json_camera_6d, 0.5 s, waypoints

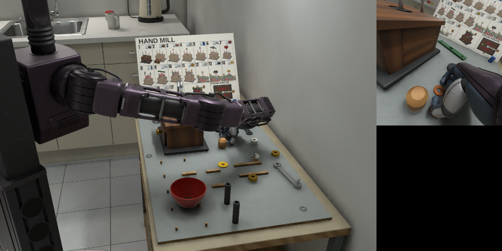R 125 58 1292, -37 88 30, -37 -44 82, 18, tips 14 18 90, 14 60 91, 5 37 62, -8 34 56, -18 33 50. Base. Camera 656, 0 -89 -46
{"arm": {"position": [0.125, 0.058, 1.292], "rotation": [-0.855, -0.191, -0.482, -0.366, -0.436, 0.822], "gripper": 0.018, "thumb": [0.014, 0.018, 0.090], "index": [0.014, 0.060, 0.091], "middle": [0.005, 0.037, 0.062], "ring": [-0.008, 0.034, 0.056], "little": [-0.018, 0.033, 0.050]}, "base": [0.000, 0.000, 0.000]}

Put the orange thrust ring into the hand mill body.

{"arm": {"position": [0.125, 0.058, 1.292], "rotation": [-0.855, -0.192, -0.482, -0.367, -0.435, 0.822], "gripper": 0.011, "thumb": [0.015, 0.023, 0.091], "index": [0.015, 0.056, 0.092], "middle": [0.005, 0.036, 0.063], "ring": [-0.009, 0.033, 0.056], "little": [-0.018, 0.033, 0.050]}, "base": [0.000, 0.000, 0.000]}
